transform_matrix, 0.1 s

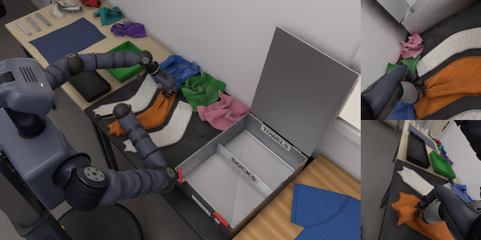R 400 138 838, 0 0 -100, 47 88 0, 0, tips 14 39 124, 22 50 126, 4 51 125, -13 47 122, -28 49 109. L 661 124 836, 0 0 -100, -46 89 0, 0, tips 15 -38 125, 22 -51 126, 4 -51 125, -12 -47 122, -28 -49 110. Base. Camera -27 -738 2062, 41 46 -79, 73 -68 -1
right matrix: -0.883 0.469 0.003 0.400 0.469 0.883 -0.004 0.138 -0.005 -0.002 -1.000 0.838; gripper: 0.000; thumb: 0.014 0.039 0.124; index: 0.022 0.050 0.126; middle: 0.004 0.051 0.125; ring: -0.013 0.047 0.122; little: -0.028 0.049 0.109
left matrix: -0.889 -0.458 0.003 0.661 -0.458 0.889 0.001 0.124 -0.003 0.000 -1.000 0.836; gripper: 0.000; thumb: 0.015 -0.038 0.125; index: 0.022 -0.051 0.126; middle: 0.004 -0.051 0.125; ring: -0.012 -0.047 0.122; little: -0.028 -0.049 0.110
base: 0.000 0.000 0.000

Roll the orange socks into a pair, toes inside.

right matrix: -0.883 0.469 0.000 0.400 0.469 0.883 -0.001 0.145 0.000 -0.001 -1.000 0.825; thumb: 0.019 0.070 0.109; index: 0.019 0.032 0.118; middle: 0.005 0.042 0.121; ring: -0.013 0.047 0.121
left matrix: -0.889 -0.458 0.001 0.663 -0.458 0.889 0.004 0.132 -0.003 0.003 -1.000 0.823; thumb: 0.020 -0.071 0.108; index: 0.019 -0.032 0.116; middle: 0.005 -0.042 0.121; little: -0.028 -0.050 0.110
